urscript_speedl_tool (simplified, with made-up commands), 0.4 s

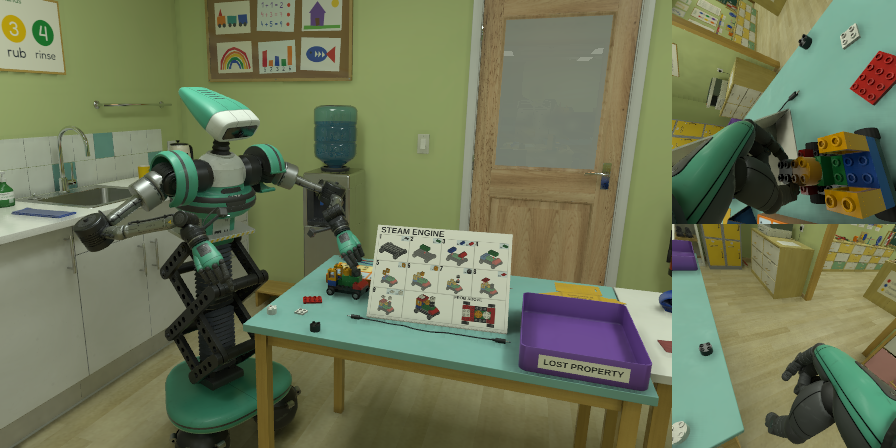R -307 508 1393, 38 91 17, 39 1 -92, 29, tips 15 16 124, 15 78 125, 6 44 74, -10 40 66, -22 39 59. L 72 564 1681, 44 90 1, -5 2 100, 17, tips 15 -25 124, 15 -68 126, 6 -45 63, -10 -43 56, -22 -42 51. Base. Camera 655, 0 23 97, 100 -1 0

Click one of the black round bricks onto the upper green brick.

right: speedl(in_tool([0.154, 0.078, 0.124, 0.02, 0.04, -0.02]), a=5)
right: rq_move(175)
right: set_thumb([0.000, 0.000, 0.000])
right: set_index([0.000, 0.000, 0.000])
right: set_middle([0.000, 0.000, 0.000])
right: set_ring([0.000, 0.000, 0.000])
right: set_little([0.000, 0.000, 0.000])
left: speedl(in_tool([-0.004, -0.001, -0.008, 0.00, 0.00, 0.00]), a=5)
left: rq_move(190)
left: set_thumb([0.000, 0.018, 0.001])
left: set_index([0.000, -0.016, 0.001])
left: set_middle([0.000, 0.002, 0.004])
left: set_ring([0.000, 0.000, 0.000])
left: set_little([-0.001, 0.002, 0.002])
set_base([0.000, 0.000, 0.000])
